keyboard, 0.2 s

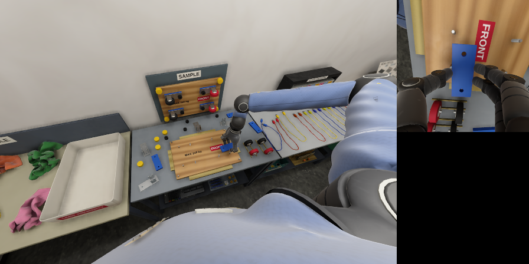R 209 781 481, 0 100 3, -33 -3 94, 41, tips 0 -32 176, 15 31 178, -15 31 178. Camera 866, 0 79 61, 100 0 0

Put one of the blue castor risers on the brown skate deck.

> a19 f5 s25 e2 x15
